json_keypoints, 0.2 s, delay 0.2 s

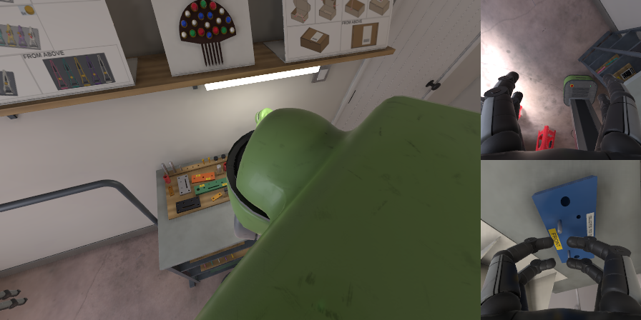R 223 -742 906, -28 -8 -96, 23 -97 1, 17, tips 18 -17 131, 18 16 130, -18 16 130, -18 -16 130. L 595 283 1074, 0 0 -100, 0 -100 0, 126, tips 18 74 147, 18 -74 147, -18 -74 147, -18 74 147. Base. Head -61 51. Camera 70 -69 1667, 30 -55 -78, -88 -48 0
{"right": {"points": [256.9, -732.2, 1020.9, 218.8, -723.8, 905.9, 227.3, -759.7, 906.4], "thumb": [18.4, -16.7, 130.9], "index": [18.4, 16.3, 130.5], "middle": [-18.4, 16.0, 130.3], "ring": [-18.4, -16.0, 130.3]}, "left": {"points": [595.2, 282.7, 1193.7, 595.0, 209.8, 1073.6, 595.1, 355.9, 1073.8], "thumb": [18.4, 74.0, 146.6], "index": [18.4, -74.1, 146.5], "middle": [-18.4, -74.1, 146.5], "ring": [-18.4, 74.1, 146.5]}, "base": [0.0, 0.0, 0.000], "head": [-1.069, 0.888]}

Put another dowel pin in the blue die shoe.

{"right": {"points": [257.6, -733.0, 1051.5, 219.5, -724.7, 936.6, 227.8, -760.2, 937.0], "index": [18.4, 15.6, 130.5], "middle": [-18.4, 15.2, 130.4], "ring": [-18.4, -15.3, 130.3]}, "left": {"points": [595.5, 282.5, 1193.7, 595.2, 209.5, 1073.6, 595.3, 355.6, 1073.7]}, "base": [0.1, 0.1, 0.000]}
